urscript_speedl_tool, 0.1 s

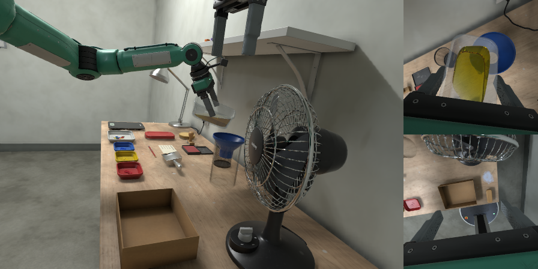R 49 -48 463, 0 100 0, 37 0 -93, 110. L 61 120 886, 48 86 15, -17 26 -95, 90. Camera 400, 3 25 97, 99 -12 0

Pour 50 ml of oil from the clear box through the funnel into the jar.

speedl(in_tool([0.000, 0.000, 0.000, 0.00, 0.00, 0.00]), a=5) # right
rq_move(0) # right
speedl(in_tool([0.000, 0.000, 0.000, 0.00, 0.00, 0.00]), a=5) # left
rq_move(69) # left
